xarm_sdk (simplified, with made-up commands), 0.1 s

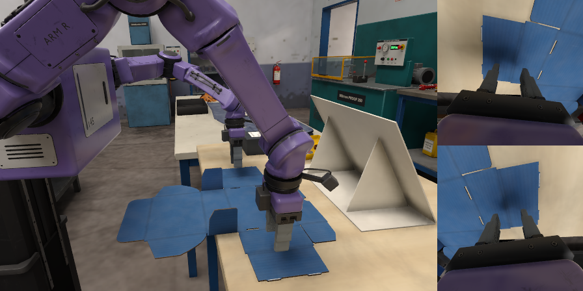R 514 -195 53, -1 12 -99, 6 -99 -12, 46. L 486 228 52, 0 -12 -99, 7 -99 12, 46. Base. Camera 372 -675 413, 6 95 -31, 100 -7 -4
right.set_servo_cartesian([514.1, -194.8, 52.9, -173.0, 0.3, 3.6])
right.set_gripper_position(412)
left.set_servo_cartesian([485.8, 228.5, 51.5, 173.1, 0.2, 3.8])
left.set_gripper_position(416)
base.move(0.0, 0.0, 0.0)

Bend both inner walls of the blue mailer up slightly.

right.set_servo_cartesian([523.4, -239.0, 20.1, -175.3, 0.0, 3.6])
left.set_servo_cartesian([489.5, 273.2, 18.6, 175.2, 0.0, 3.8])
